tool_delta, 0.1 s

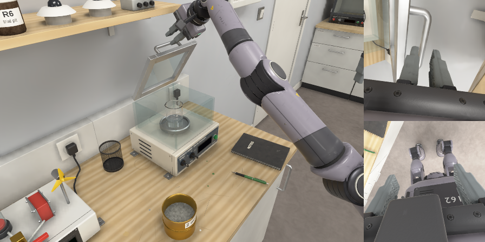R 582 313 702, 0 100 0, 100 0 7, 94. L -33 234 867, -58 63 51, -48 -78 41, 21. Camera 708, 0 55 83, 100 1 0

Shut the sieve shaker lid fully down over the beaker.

R500500500 L501501520500500500500
